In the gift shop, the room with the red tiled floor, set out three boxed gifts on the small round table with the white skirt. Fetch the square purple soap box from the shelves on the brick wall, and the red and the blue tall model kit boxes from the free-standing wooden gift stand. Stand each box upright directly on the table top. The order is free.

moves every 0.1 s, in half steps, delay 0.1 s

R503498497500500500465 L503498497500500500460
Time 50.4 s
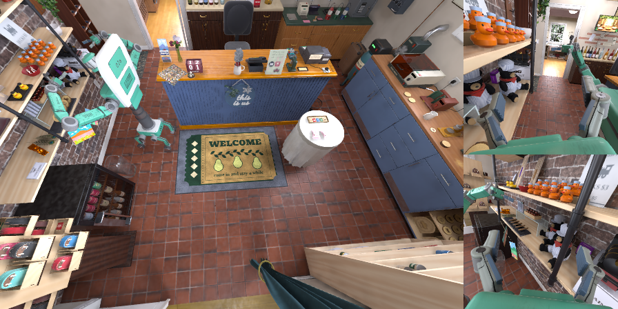C565 R122769678443507418419506558116e205823754 L111768560483507598593470519116e166792442

R501516486507500496500 L490510498508500506460
R500548467520498490500 L472528499522498515460
R498566456529496484500 L458542495529494520460
R496566457528498483500 L457544491526490520460
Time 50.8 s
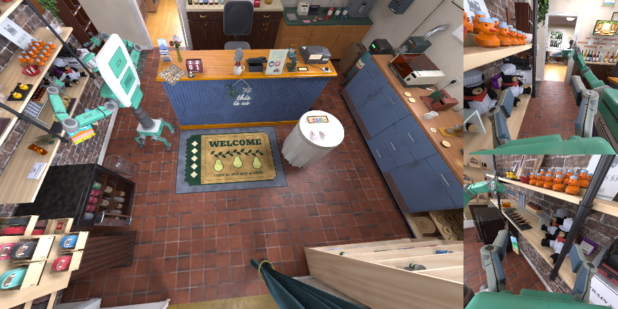C565 R122778673444519419418504557081e204822754 L106773561481494598595476517073e161801440

R499558463525498486500 L465540491522488518474
R502556466523498487500 L469536493518486516500
R502556466526498487500 L465536491515480513500
R500558465526498487500 L462538488512476513500
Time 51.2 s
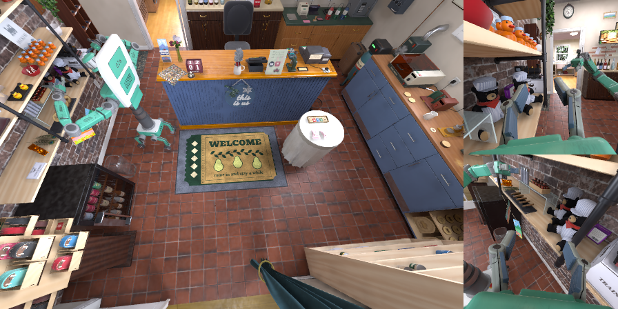C565 R121790666448539424418503557081e200817754 L098782559472479594596484525047e155816439

R501566459529496484500 L457538482506470513500
R499574455531496483500 L452536476501464510500
R500578452532498482500 L450530472498460507500
R499572457531498483500 L453526469494460505500
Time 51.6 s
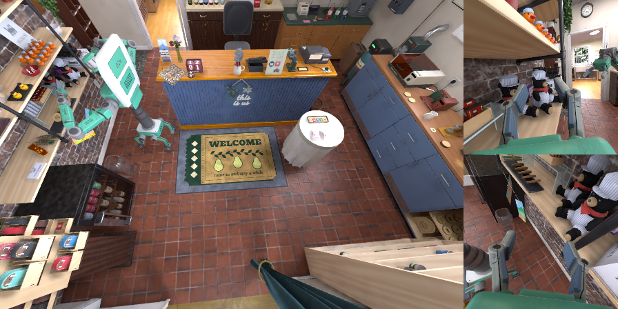C565 R120806657456559433417500555081e194809752 L088789555452474584588490547047e154826438

R501542475519498488500 L456524467489462502500
L462520464484462501500
L472520466479466498500
R504496502 L480522466473470494500
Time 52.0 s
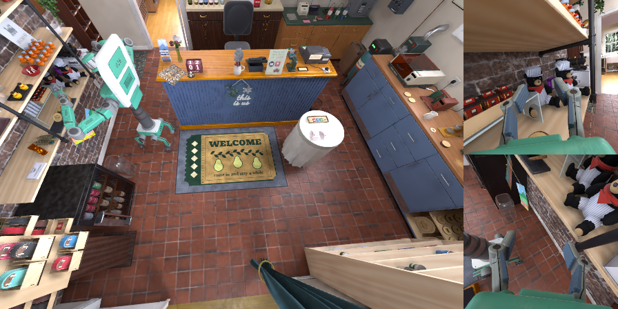C565 R120811654460567438416500555081e190805750 L080794549434480573575496566047e156823438

L492522470469476493500
L506524473465484491500
L523522474462494491500
L535520473462500491500
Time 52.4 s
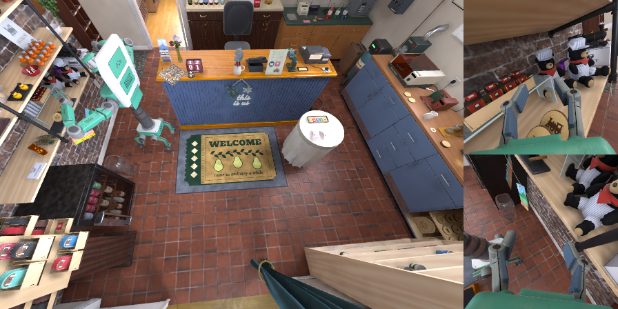C565 R120811654459567438416500555081e190805750 L080800542424502564564511576047e164814435

L551516470462508491500e548498484
L561512463462514491500
L571506450464520492500
L574502439465524494500
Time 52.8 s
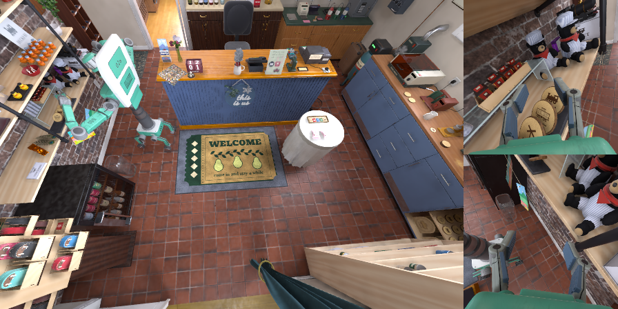C565 R120811654459567438416500555081e190805750 L091803534429523567571526566047e175816431

L576500426469528496500
L570498426473528497500
L545496451483518499500
hold
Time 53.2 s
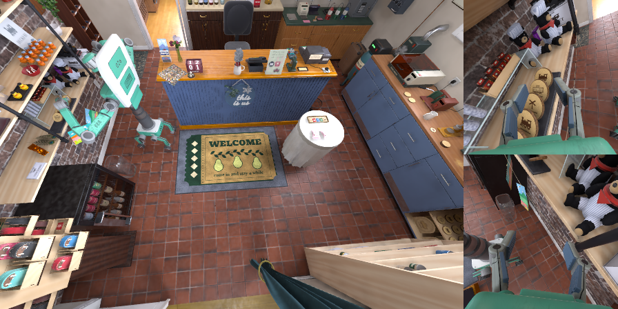C565 R120811654459567438416500555081e190805750 L104803521442536573581535547047e186826429

L500498500
hold
L503496500
hold
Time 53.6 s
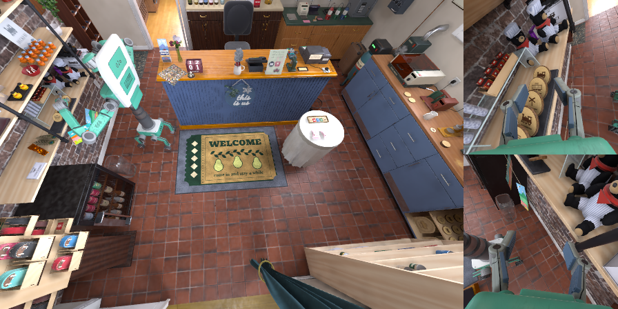C565 R120811654459567438416500555081e190805750 L104803521442537572581535547047e186826429

R506496500
R506494500
hold
hold
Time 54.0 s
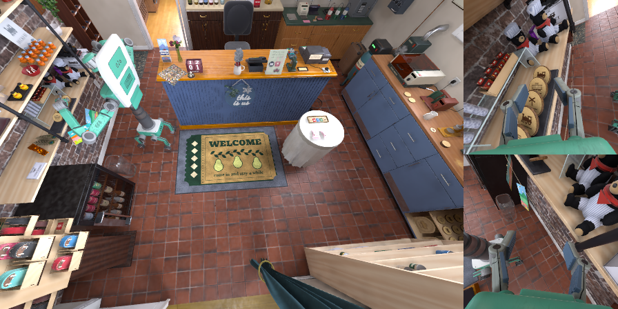C565 R121811654459567438416500555081e190805750 L104803520442537572581535547047e186826429

hold
B501498500
B503491500
B507480500
B511469500
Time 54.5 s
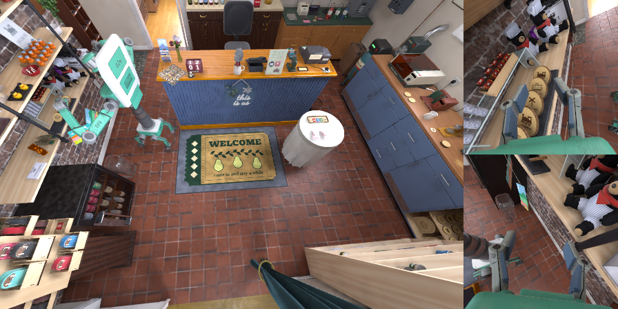C565 R120810655459567438416500555081e190805754 L103804522442537573581535547047e185825432

B515459499
B518451499
R502500511 B521444499
B523440499
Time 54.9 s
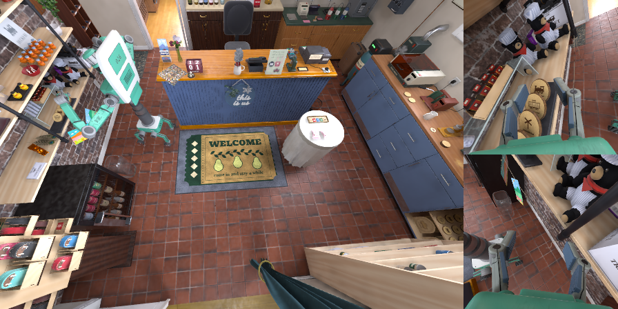C565 R115811674459567438417500555081e187807768 L098803540442537573581535547047e179824446

B524437499
B525435499
B525434499
B524436499
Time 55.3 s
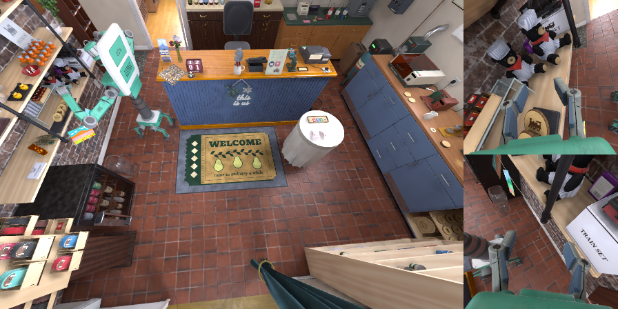C565 R107811701459567438417500555081e178806794 L089803568442537573581535547047e171825472

B522439499
B521444499
B519451500
B515459500
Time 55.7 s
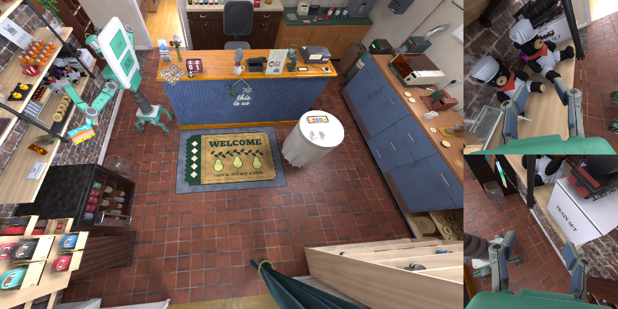C565 R098811730459567438417500555081e169805824 L081803597442538573581535546047e162826503

B512468500
B508478499
B504490499
hold
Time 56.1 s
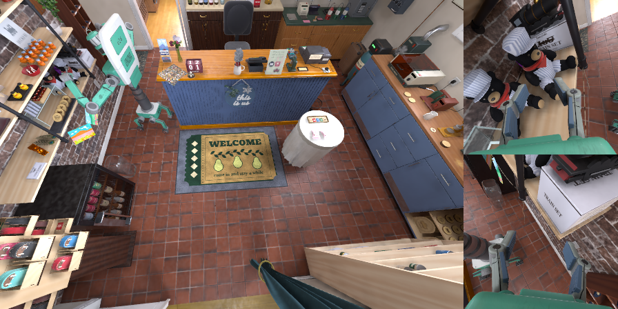C565 R095811740459567438417501556081e166804834 L078803607443538573581535546047e160826513

hold
L488488492498504513522 B500500500
L470474503494508527500
L461468511490510533500
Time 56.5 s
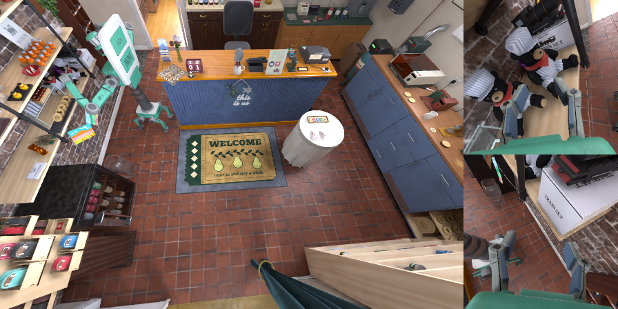C565 R096811738459567438417500556081e166805834 L075801604441533574579543544047e158825513

L463468512490510533500
L461470508491508535500
L457470506491506535500
L454472506490506533500
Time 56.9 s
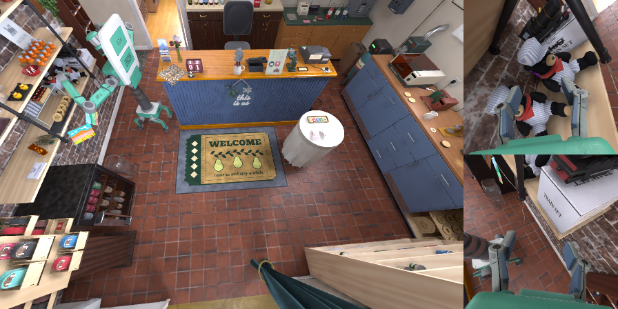C565 R096811739459567438417500556081e166805835 L066795607439524575569564535069e154821514

L451472509490504533500
L443472511488502535500
L437470514490502533500
L432470521491502529500
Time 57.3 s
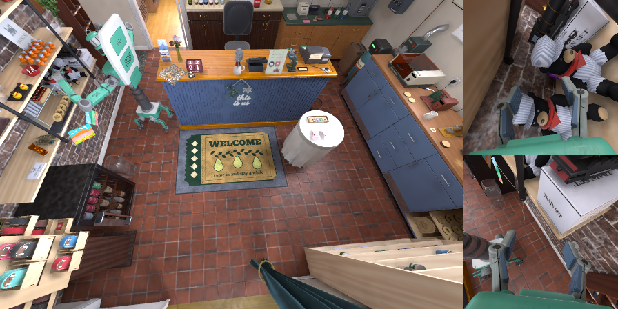C565 R096811739459567438417500556081e166805835 L054790609437516576553581527069e147815517

L432470523493498525500
L431474528493498519500
L432476532495498515500
L433480536498498513500
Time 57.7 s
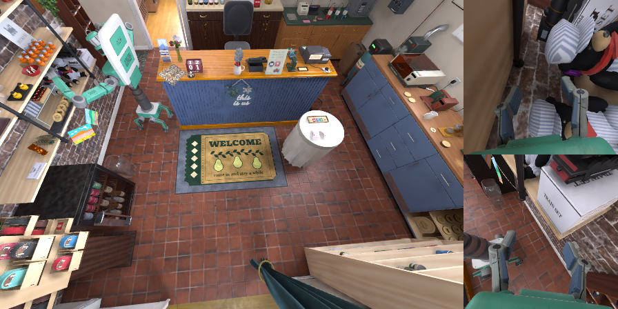C565 R096811739459567438417500556081e166805835 L039785615435510575540588523069e136807522

L438482542498498513500
L441486548498498510500
L445490552498500507500
L447492558
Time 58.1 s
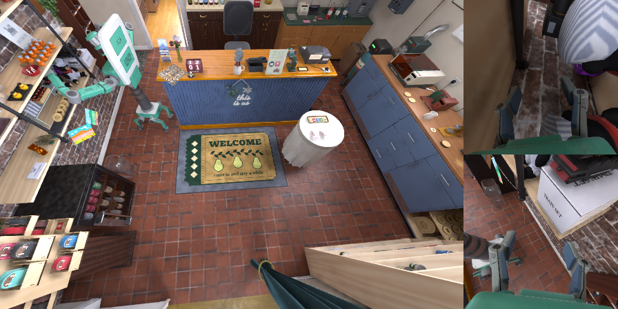C565 R096811739459567438417500556081e166805835 L026783624434507575534591522069e124802530

L449494560503500500500
L450492561507500496500
L452496557509500492500
L451506550508498485500
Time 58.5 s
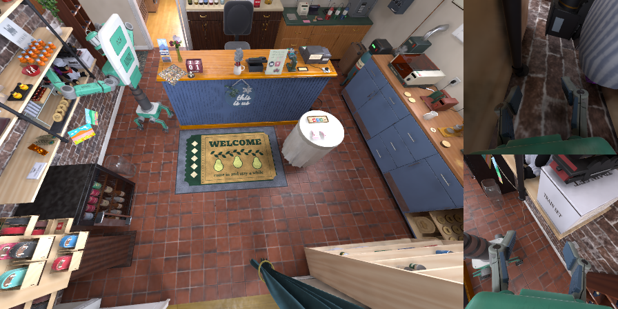C565 R095811739459567438417500556081e166805835 L015782637435506575537590525069e112798541

L454518542507498478500
L461528535503498470500
L470534530502498466500
L479538527498498464500
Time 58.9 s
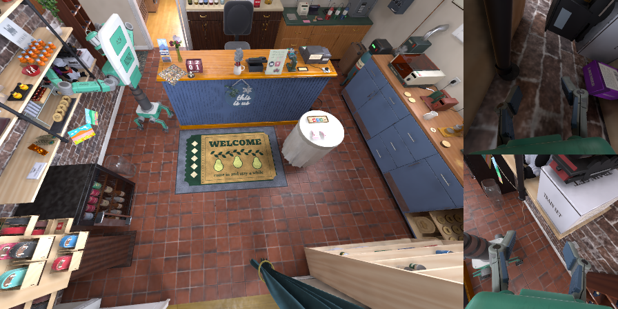C565 R095811739459567438417500556081e166805835 L006788645436517575553580528069e105795550

L486540526496498466500
L492540526493498466500
L494542527493498466500
L497546527490498466500
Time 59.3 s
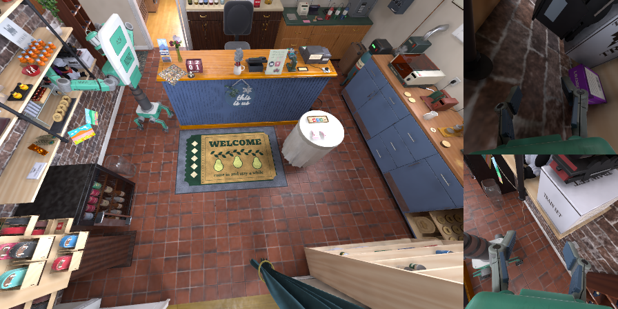C565 R096811739459567438417500556081e166805835 L003797651442535573571565526069e100793558

L497550524489498467500
L502552523489496467500
L503550519487496468500e483486547
L505532512491496481500e488490532
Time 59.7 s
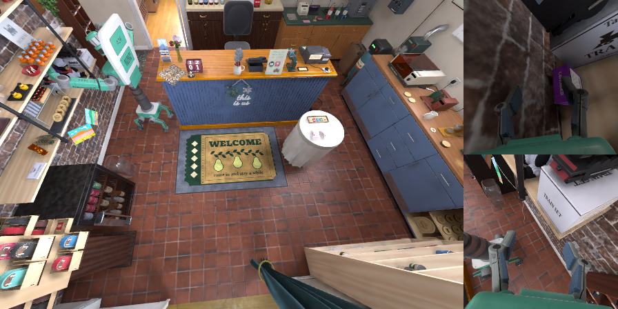C565 R095811739459567438417500556081e166805835 L003809656451554569584549523069e096790567

L503508503496498493500e493496517
hold
hold
L503498497
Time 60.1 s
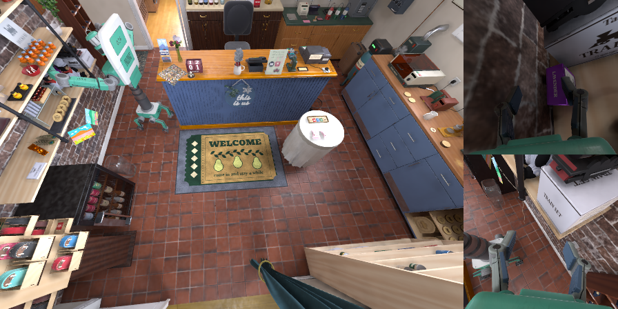C565 R096811739459567438417500556081e166805835 L003810657452556567586546522069e096789568

hold
L504508502497500494500
L505524509493498480500
L507538510487496468500
L508538506488492465500
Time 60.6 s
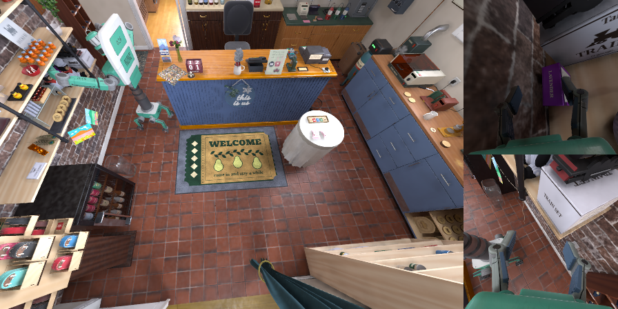C565 R096811739459567438417500556081e167805835 L004815658459565564591536522069e094789573

L506534497489492467500
L500530494490492468500
L497532494490492471500
L499536499493494477500
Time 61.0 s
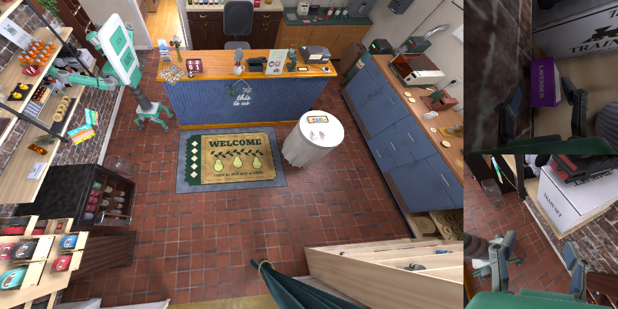C565 R096811739459567438417500556081e166805835 L003822658471577556595517525069e091790582

L501532501494496484500
L501526501498498489500
L503516500499498493500
hold
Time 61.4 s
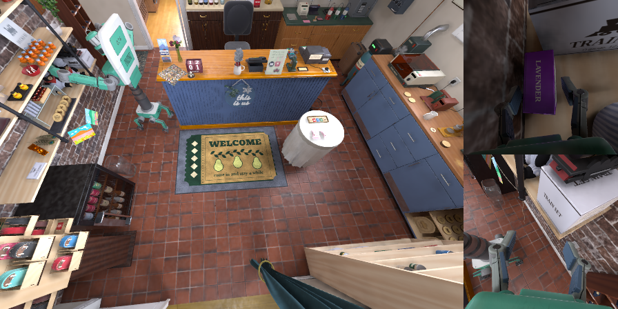C565 R096811739459567438417500556081e166805835 L003828659478581554596508527069e088793586

L503498497
hold
L503498497500500500468
hold
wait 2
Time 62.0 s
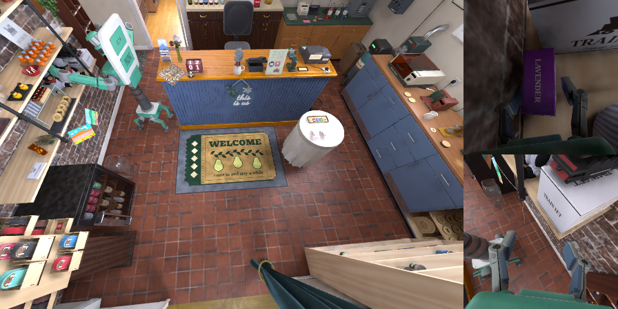C565 R096811739459567438417500556081e166805835 L003829659478582553596508527069e088793586

hold
hold
hold
hold
